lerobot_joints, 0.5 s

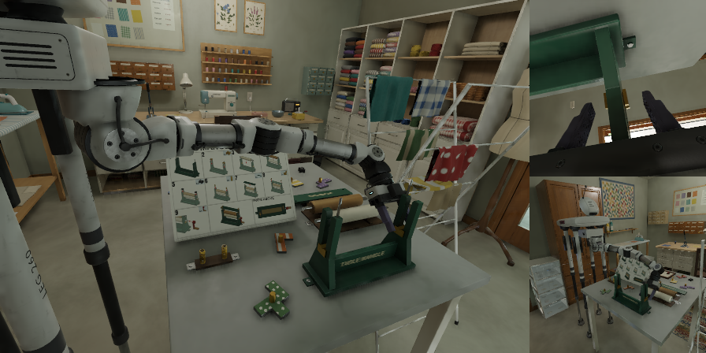R joints -25 85 102 39 35 71 -93, 937 -97 109, 2 -74 -68, 100 4 -1, 68. Torso joints 684. Base. Camera 341 -529 500, 34 86 -39, 94 -34 6
{"j1.pos": -24.6, "j2.pos": 85.1, "j3.pos": 101.8, "j4.pos": 38.5, "j5.pos": 35.2, "j6.pos": 71.0, "j7.pos": -93.2, "grip.pos": 62, "t1.pos": 683.8, "forward.pos": 0.0, "left.pos": 0.0, "turn_left.pos": 0.0}

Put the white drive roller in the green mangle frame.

{"j1.pos": -27.8, "j2.pos": 88.6, "j3.pos": 100.9, "j4.pos": 40.6, "j5.pos": 34.7, "j6.pos": 74.1, "j7.pos": -94.5, "grip.pos": 62, "t1.pos": 683.8, "forward.pos": 0.0, "left.pos": -0.1, "turn_left.pos": 0.0}
